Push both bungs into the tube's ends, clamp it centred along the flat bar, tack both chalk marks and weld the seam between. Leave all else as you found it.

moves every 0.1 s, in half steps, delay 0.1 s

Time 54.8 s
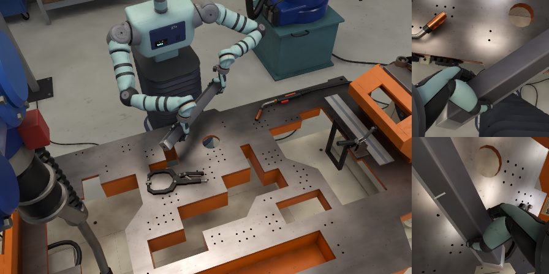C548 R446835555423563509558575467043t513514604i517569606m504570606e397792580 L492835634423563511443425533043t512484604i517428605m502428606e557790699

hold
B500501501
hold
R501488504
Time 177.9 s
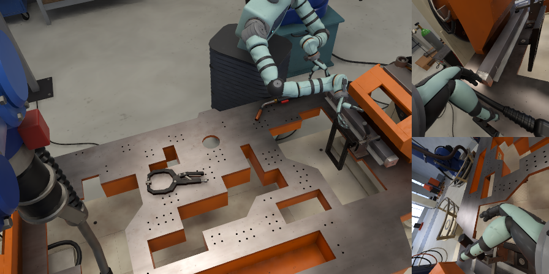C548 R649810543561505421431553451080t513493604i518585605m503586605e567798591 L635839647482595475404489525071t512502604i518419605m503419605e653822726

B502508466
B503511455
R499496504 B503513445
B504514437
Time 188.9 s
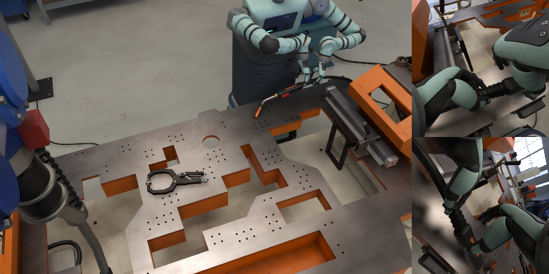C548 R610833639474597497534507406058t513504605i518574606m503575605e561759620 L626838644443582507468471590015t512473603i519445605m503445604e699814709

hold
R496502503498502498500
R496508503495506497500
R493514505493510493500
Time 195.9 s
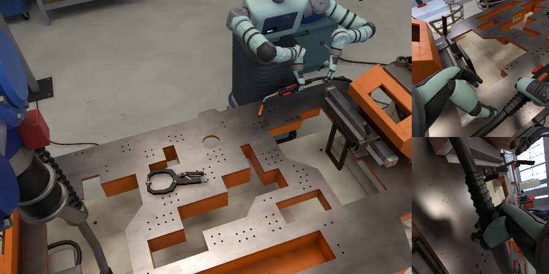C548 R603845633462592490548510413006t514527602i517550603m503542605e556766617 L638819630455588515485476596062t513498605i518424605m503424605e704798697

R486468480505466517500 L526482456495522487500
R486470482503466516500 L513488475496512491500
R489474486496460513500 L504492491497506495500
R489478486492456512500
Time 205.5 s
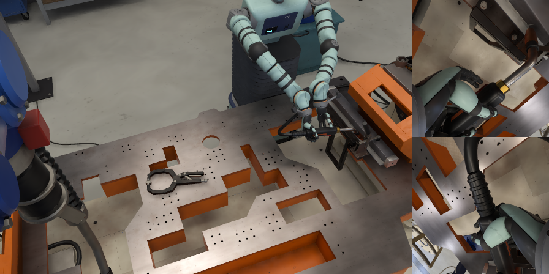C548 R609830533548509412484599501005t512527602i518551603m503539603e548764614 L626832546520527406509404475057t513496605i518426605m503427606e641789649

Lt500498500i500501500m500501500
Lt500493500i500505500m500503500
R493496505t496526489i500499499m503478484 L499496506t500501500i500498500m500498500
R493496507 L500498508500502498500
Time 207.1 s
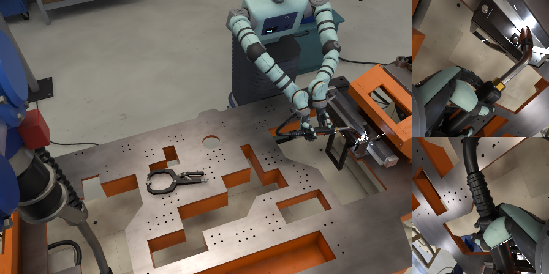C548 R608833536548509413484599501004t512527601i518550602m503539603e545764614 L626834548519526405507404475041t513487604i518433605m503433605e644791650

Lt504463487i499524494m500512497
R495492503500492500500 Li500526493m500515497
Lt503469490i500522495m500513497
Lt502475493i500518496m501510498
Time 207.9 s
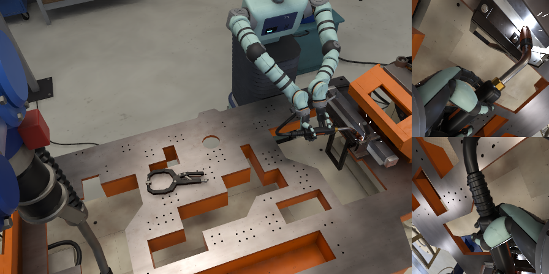C548 R608832536548509413484599502004t512527602i518550602m503539603e546764614 L626833548519526405507403475042t512488604i518433605m503433605e644791650

R499490496 L504492499t501491499i500506499
Lt501486498i500509499m500505499
Lt502479496i500512498m500507498
Lt502476494i499515497m500509498
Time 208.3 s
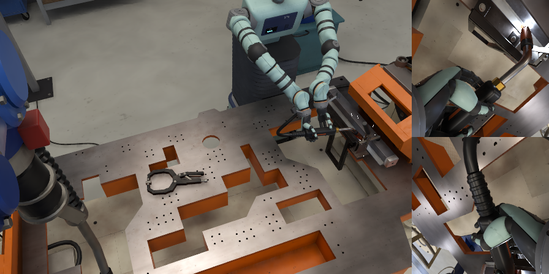C548 R609832535548509413485599502004t512527602i518550602m503539603e547764614 L627833547519526405507404475041t513488605i518434605m504433605e643790650

Lt502476494
Lt501482497i499511499m500506499
Lt500494500i500504500m500502500
Lt500501500i501500500m500499500
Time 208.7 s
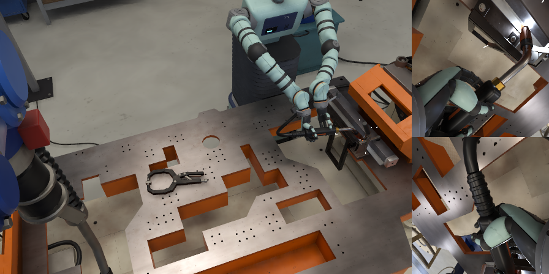C548 R609832535548509413485599502004t512527602i518550602m503539603e547764614 L627833547519526405507403475042t513488605i517433606m503433605e643790650

Lt500501500i501499500m500499500
Lt500501500i500498500m500498500
Lt500502500i500498500m500498500
Lt500505500i500495500m500495500
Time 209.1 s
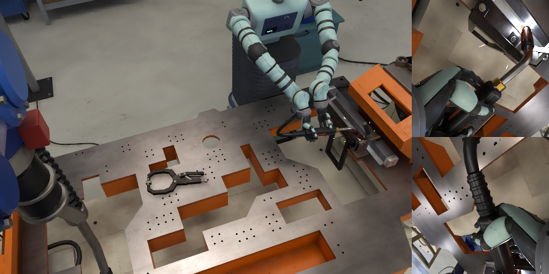C548 R609832535548509413485599502004t513527602i518550602m503539603e547764614 L627833547519526405507404475048t512491605i518430606m503430606e643790650

Lm500495500
Li500497500
Rt497526489i500500501 Lt500501500i499500500m500500499
Lm500501500
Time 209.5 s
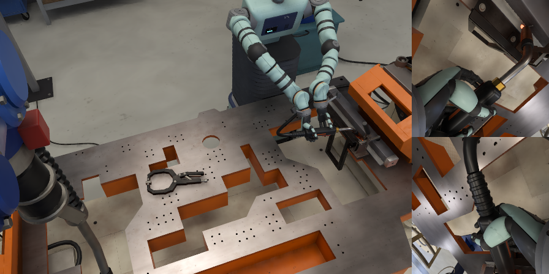C548 R609832535548509413485599501005t513527602i518551603m503539603e547764614 L627833547519526405507404475056t512495605i518426606m503426605e643790650

L499496506i500501500
Lt500499500
L499498506
L499500504
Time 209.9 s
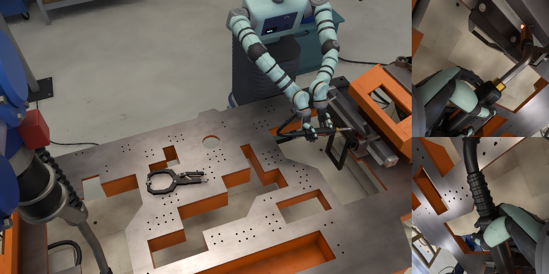C548 R609832535548509413485599501005t513527602i518551603m503539603e547764614 L627833547519526405507404475055t512495605i518427606m503427606e643790650

R493490504 L497494505
R491484504 L497486507
R489478506 L498480511
R488474511i500498499 L494476513
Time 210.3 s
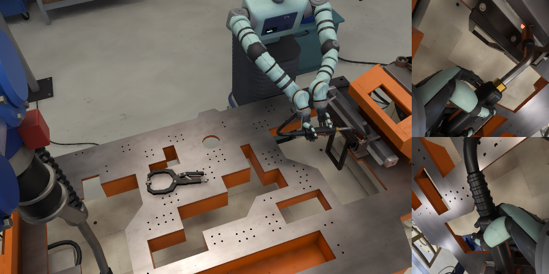C548 R608830535548509413485599501005t513527602i518551603m503539603e545763614 L626832547519526405507404475055t512494605i518427606m503427606e644790650

R484474524 L489476525
R479478539 L482480542
R473484560 L478486562
R470488575i500500501m503476482 L474490576
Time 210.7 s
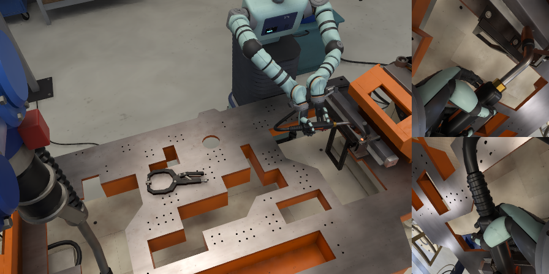C548 R604827544548509413485599501004t513527602i518550603m503539603e538757613 L623828556519526405507404475055t512494605i518427606m503427606e651794652

R470492584 L472494585
R470494585 L471496587
R470494585t498525489i500498498m503476481 L471498587
R470494585 L470498585
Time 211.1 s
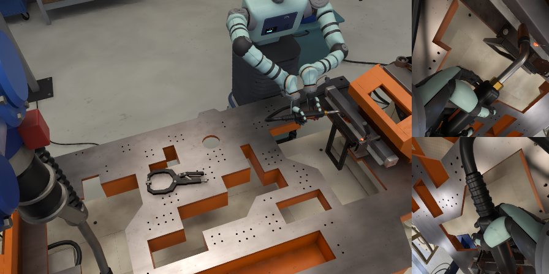C548 R598826562550508414484599501005t512528601i518551603m503539603e527753613 L616828574519526405507403475055t512494605i518427606m503427606e659803658

R471494587 L470498585
R471494587i500500501 L471498587
R471496587 L471498587
R472496587 L471498587
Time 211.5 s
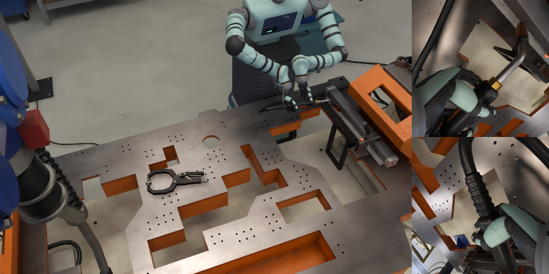C548 R591826580551509414484599501004t511528601i518551603m504538602e520752613 L610828593519526405507403475055t512494605i518427606m503427606e660810663

R474496583t499525490i500498499 L472498583
R475496578 L472498577
R480500565 L478502565
R486506552 L484506552
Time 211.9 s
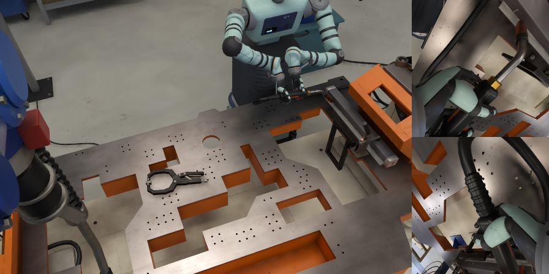C548 R586826597551508414484599500004t511528601i518550602m504538602e518754613 L604828609519526405507403475055t512494605i518427606m503427606e658817668

R490508541e505510497 L487510539
R492508530e508508498 L491510528
R496504521 L496506519
R496500513 L498502513
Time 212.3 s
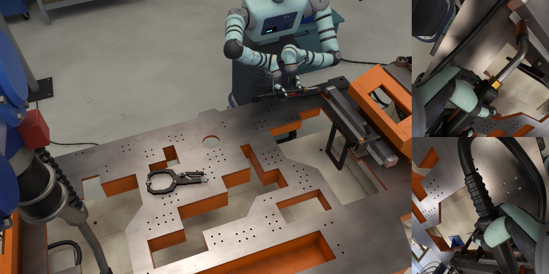C548 R584829603551508414485599500004t511528601i518550602m504538602e519757613 L602830615519526405507403475055t512494605i518427606m503427606e657821671

R498498509 L500500508
Rt501525489
hold
hold
hold
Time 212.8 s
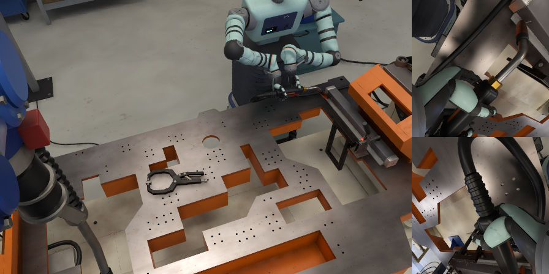C548 R584829603551508414485599500003t511528601i518550602m504538602e520758613 L602831616519526405507404475055t512494605i518427606m503427606e657821671

L499496504
hold
L501494504
hold
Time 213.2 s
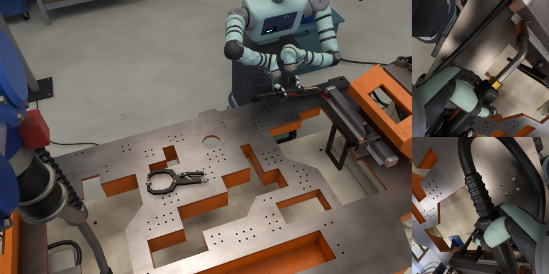C548 R584829603551508414485599500003t511528601i518550602m504538602e520758613 L602831616519526406507404475055t512494605i518427606m503427606e656821671

hold
hold
R500498502 L499498504
R502500500 L499500504498498502500
R504500497 L499504504
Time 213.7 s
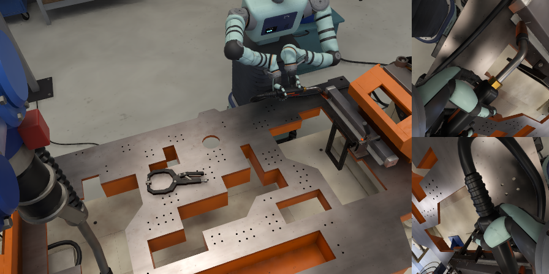C548 R584829603551508414485599500003t511528601i518550602m504538602e520758612 L602831616520526406508404475055t512494605i518427606m503427606e657821671

R505502495t502525490m503477483 L500506502498498502500
R505504495 L502504502498496502500
R505504497 L502504502
R504500497 L502502500
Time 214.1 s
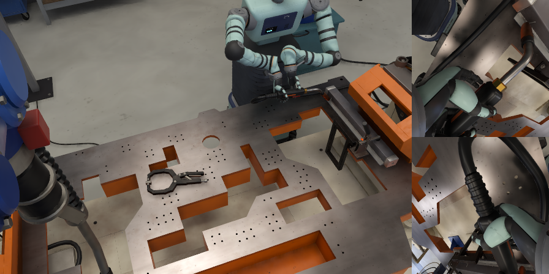C548 R585831602551508414485599500004t512528601i518550602m504538602e521759612 L603833616521526406510403476055t512494605i518427606m503427606e657822672

R504498497 L504500499t500498500i500502500m500503500
L502496502t500496500i500507500m500505500
L500494502i500504500m500505500
L498492502t500496500i500504500m500505500
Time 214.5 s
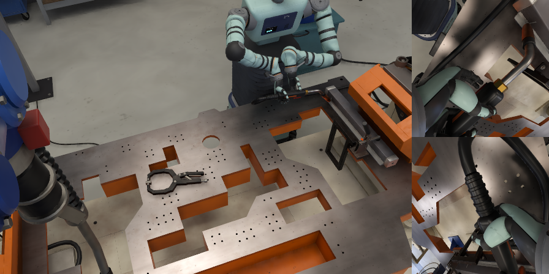C548 R586832601551508414484599500004t512528601i518550602m504538602e521760612 L603833616521526406510403476050t512493605i518431606m503430606e658821672

Lt501500500i500501500m500501500
Lt501484499i499511499m500505499
Lt502468493i499521496m500510497
Lt504458486i499527492m500515496
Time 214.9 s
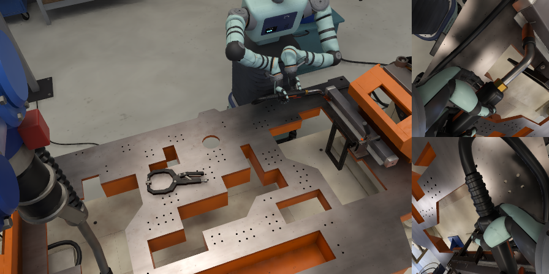C548 R586832601551508414484599500004t512528601i518550602m504538602e521759612 L603833615521526406510403476043t513489605i518434606m503433605e658821672

Rm503478484 Lt503462487i499524493m500512497
Lt503466489m500514497
L501496504t502472492i500520495m501511498
R501492504m503477483 L501494504t501479495i501515497m501509498
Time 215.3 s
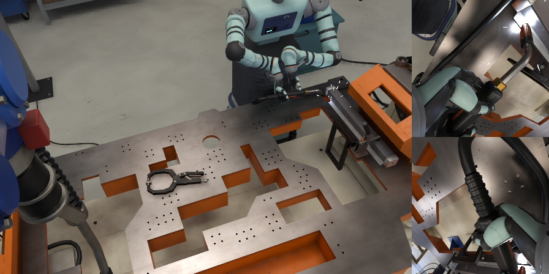C548 R586832601551509414484599501004t512528601i518550602m503538602e521759612 L603833615521525406510403476040t513487605i517435605m503435605e658821672

Rm503476482 Lt501484497i501511498m501506499
R499494504 Lt500489499i500507499m500504499
Lt500496500i499502500m500501500
Rm503477483 Lt500499500i499499500m500499500
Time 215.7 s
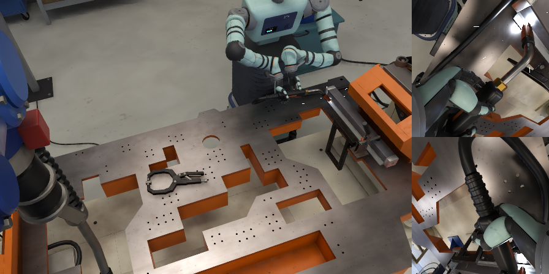C548 R586831601551508414484599500004t512528601i518550602m504538603e521759612 L603833616521526406510403476042t512490605i518435605m504435605e658821672

Lt500499500i500498500
Lt500501500i500498500m500498500
Lt500501500i500498500m500498500
Lt500505500i500496500m500495500
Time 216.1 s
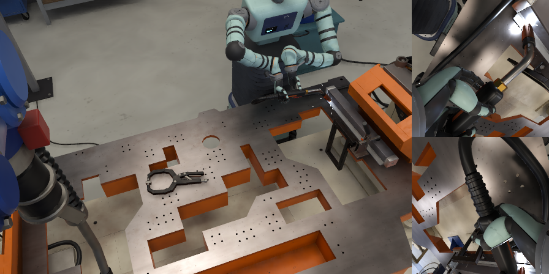C548 R586831601551508414484599500004t513528601i518550602m503538603e521759612 L603833616521526406510403476048t512492605i518432605m504431605e658821672

Rt501525489m503476481 Lt500506500i500493500m500493500
Lt500504500i500494500m500493500
Rm503477483 Lt501500500i500498500m500498500
Lt500498500i500502500m500502500
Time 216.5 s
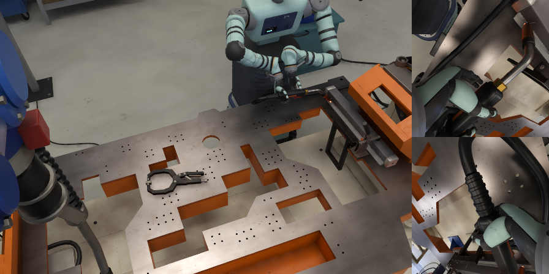C548 R586831601551508414484599500003t513528601i518550602m504538602e521759612 L603833616521526406510403476060t512497605i518425606m504424606e658821672

Lt500498500
hold
hold
hold
hold
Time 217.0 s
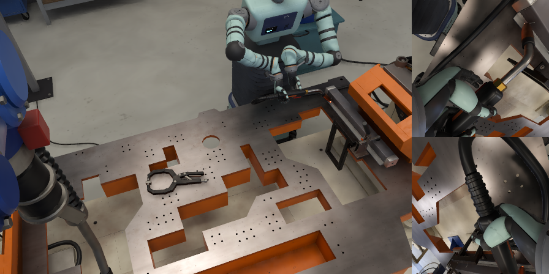C548 R586831601551508414484599500004t513528601i518550602m504538603e521759612 L603833616521526406510403476055t513495605i518427606m504427606e658821672

L498498502
L498500502
L501500504
L501500504
hold
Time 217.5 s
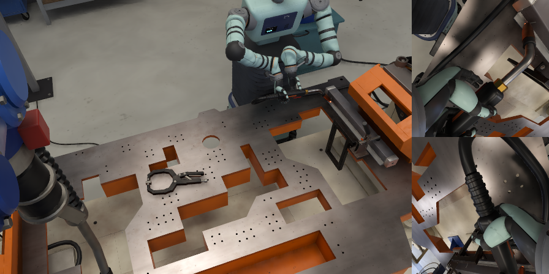C548 R586831601551508414484599500004t513528601i518550602m504538603e521759612 L603833616521526406510403476055t513495605i518427606m504427606e658821672

L498496502
hold
hold
R498496502 L500498502
R498498502 Lt500498500i500502500m500503500
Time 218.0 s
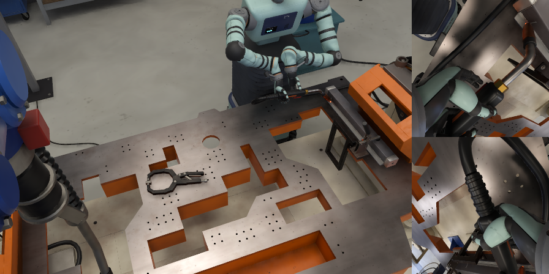C548 R586831601551508414484599500004t513528601i518550602m503538603e521759612 L603834616521526406510403476055t513495605i518427606m504427606e658821672

L498496502t500493500i500504500m500505500
Rt501525490m503477482 L498494502t500491500i500504500m500505500
L499492504t500501500i500504500m500505500
Lt500501500i500500499m500501500
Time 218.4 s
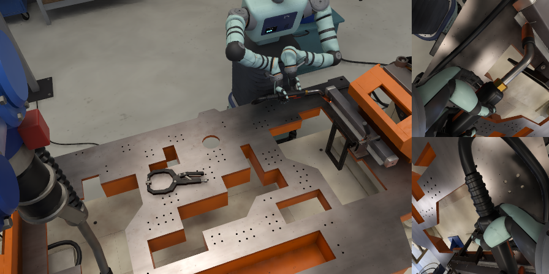C548 R586832601551508414484599500004t513528601i518550602m504538602e521760612 L603833616521526406510403476048t513491605i518431606m504431606e658821672

Lt501485498i500509499m500506499
Rm503477482 L500496502t502468493i499519497m500511497
L502496500t504458485i499527493m500515495
R500494500t502525490m503479485 L502496500t503463487i499524494m500513496
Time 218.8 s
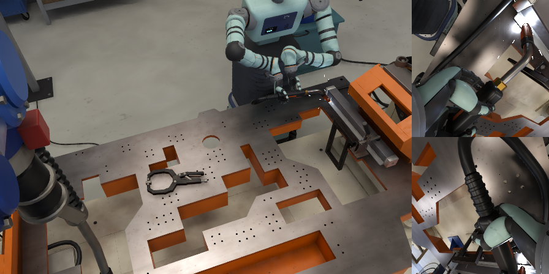C548 R586832601551508414484599500004t512528601i518550602m504538602e521760612 L603833615521526406510403476040t513487604i517435605m503434605e658821672

R502494500 L502496500t503464488i500524493m500515496
R502494500m503478484 L500496500t503470491i500521495m500513497
R500494498 L500496500t502476494i500516497m500510498
R500494498m503477483 L500496500t501483497i500511499m500507499
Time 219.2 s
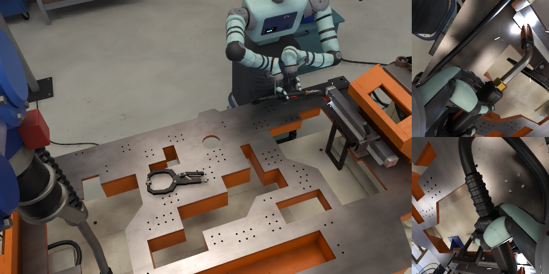C548 R586832600551509414484599500004t513528601i518550602m503538602e521759612 L603833615521526406510403476040t513488604i517435605m503434605e658821671

L500498500t501487498i500508499m500506499
R500494500 L502498500t500490499i500506499m500505499
R502494500 L502496500t500492499i500505499m500504499
R502494500 L502496498t500492499
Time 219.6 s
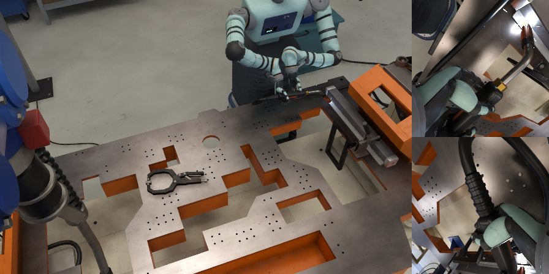C548 R587832599551508414484599500004t513528601i518550602m504538603e521759612 L604833614521526406510403476042t512489605i517435605m503434605e658820671

R500496500m503477482 Lt501487498i500507499m501505499
R500496498 L500496500t501481497i500510499m501507499
L500496500t502476495i500514498m500508498
R500494500 L500496498m500509498
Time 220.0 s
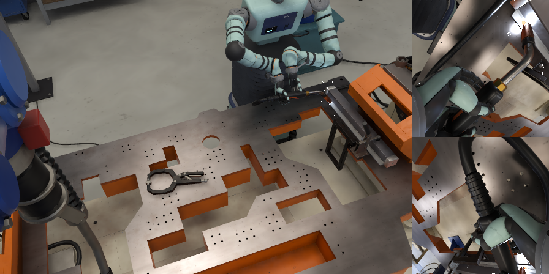C548 R587832599551508414484599500004t513528601i518550602m504538602e521759612 L604833613521526406510403476041t512489604i518435605m504435606e658820671

R500494500 L502496498
R502494500m503478484 Lt501479496i500512498m500508498
R502494500 L502496500t501481497i500511498
R500494500 Lt501483497i500510498m500507498
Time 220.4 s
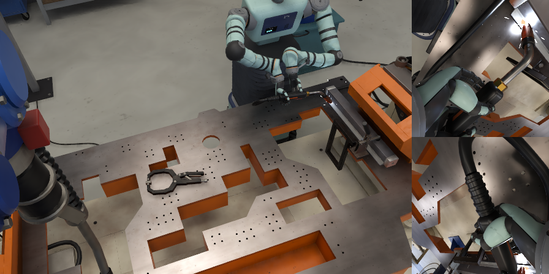C548 R587832598551508414484599500004t513528601i518550602m504538602e521759612 L604833612521526406510403476041t512489604i518435605m504435605e659820670

R500496500 L500496500t501484498i499509499m500506499
R500496498m503477482 L500496498t501486498i499508499
R500494498 L502496498m500505499
R502494498 L502496498i500508499
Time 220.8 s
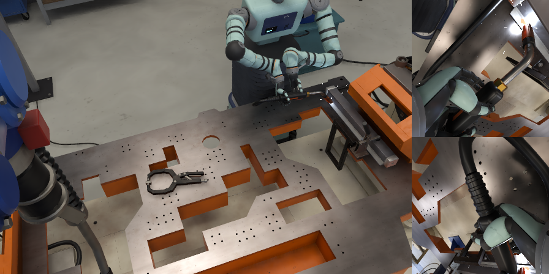C548 R587832597551508414484599500004t513528601i518550602m504538602e521759612 L604833612521526406510403476041t512489604i517435605m503435606e659819670

Lm500506499
Lt501485498
hold
hold
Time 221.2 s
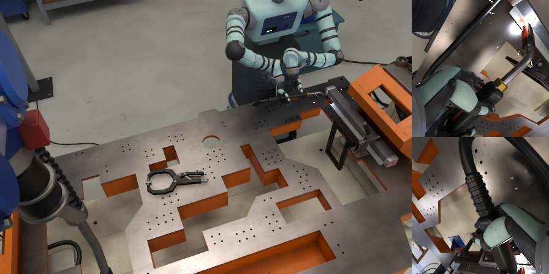C548 R587832596551508414484599500004t513528601i518550602m504538602e521759612 L605833611521526406510403476041t512489604i518435605m503435606e659819670

R500496500 L500498500
R502496498 L502498498
R502496498 L502498498
R500496500 L502498500
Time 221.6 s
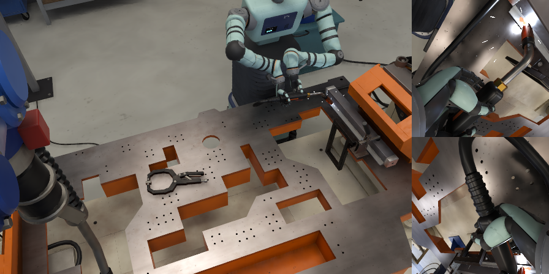C548 R588832596551508414484599500004t513528601i518550602m504538602e521759612 L605833610521526406510403476041t513489604i518435605m503435606e659818670

R500496500m503478484 L500498500
R500496500 L500498500
R500496500 L502496500
R500494500 L502496500
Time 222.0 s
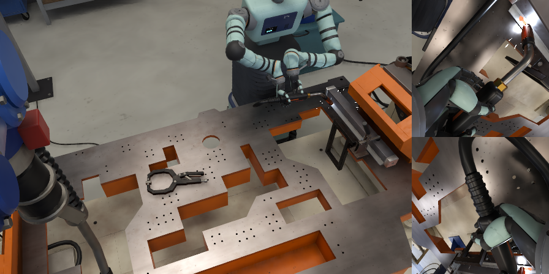C548 R588832595551508414484599500004t513528601i518550602m503538602e521759612 L605834610521526406510403476041t512489604i518435605m503435606e660818669

R500494500m503477482 L500496500
R500494500 L500496500
R500494500 L500496500
R500494500m503478483 L502496500
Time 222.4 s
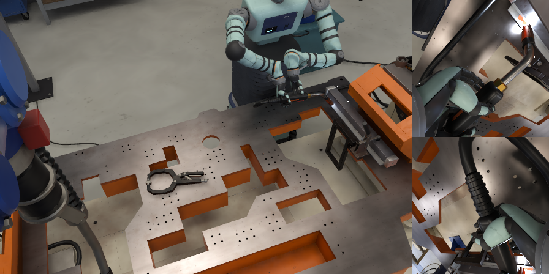C548 R588832594551508414484599500004t513528601i518550602m504538602e521759612 L605833609521526406510403476041t512489604i518435605m503435606e660818669

R500496500 L502496500
R500496500 L500496500
R500494500 L500496500
R500494500 L500496500
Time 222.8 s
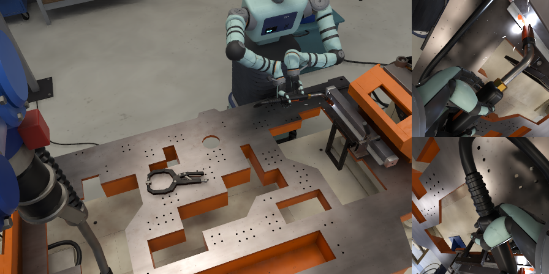C548 R588832594551508414484599500004t513528601i518550602m504538602e521759612 L606833608521526406510403476041t512489604i518435605m503435606e660818669

R500494500 L502496500
R500494500 L502496500
R500494500 L502496500
R500496500 L502498500
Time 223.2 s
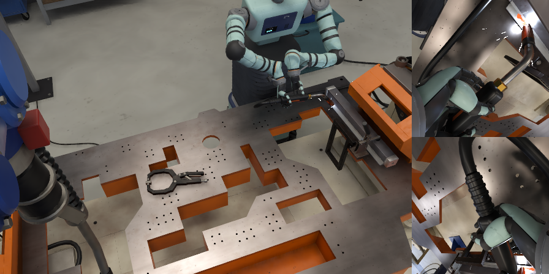C548 R589832593551508414484599500004t513528601i518550602m504538602e521758612 L606833608521526406510403476041t512489604i518435605m503435606e660817669

R500496500 L500498498
R500494500502500502500 L500496500500502500500
Rm503479485 L500496500
R500494500m503477483 L502496500
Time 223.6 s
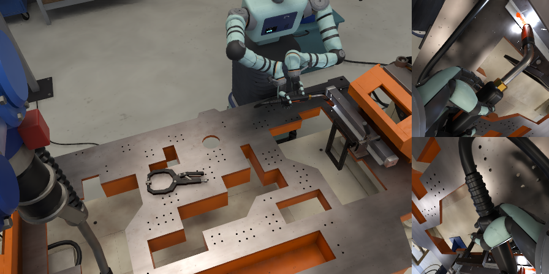C548 R589832592550509414484599501004t513528601i518550602m504538602e522758612 L606834607521526406510404476041t513489604i518435605m503435606e661817668

Rm503478484 L502496500
R500494500m503477482
R500496500 L500496500
R500496500 L500496500
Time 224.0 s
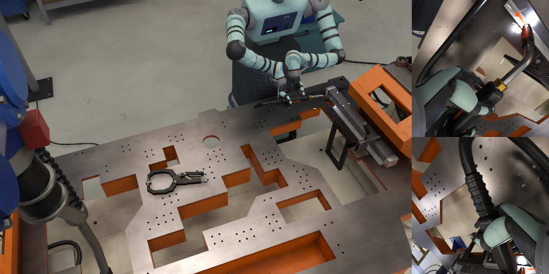C548 R589832592550509414484599501004t513528601i518550602m504538602e522758612 L606833606521526406510403476041t512489604i518435605m503435606e661816668

R500494500 L500496500
R500494500500498500500 L502496500
R500494500t500525490m503478484 L502496500
R500496500 L502496500
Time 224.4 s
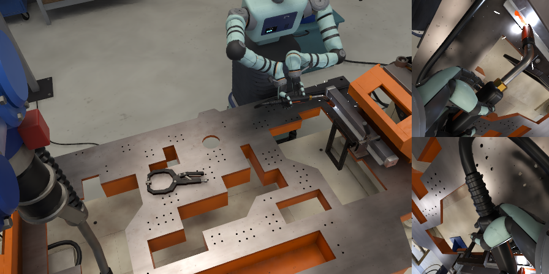C548 R589832591550508414484599501004t513528601i518550602m504538602e522758612 L607833606521526406510404476041t512489604i518435605m503435606e661816668

R500496500 L502496500
R500494500m503477482
R500494500 L500496500
R500494500 L502496498
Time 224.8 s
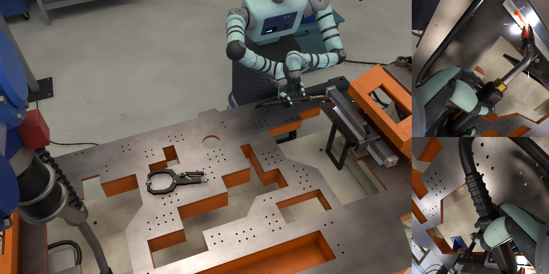C548 R589832590550509414484599501004t513528601i518550602m504538602e522758612 L607833605521526406510403476041t512489604i518435605m503435606e661816668

R500496500m503478483
R500496500m503479484 L500496500
R500494500m503477483 L500496500
R500494500 L502496500
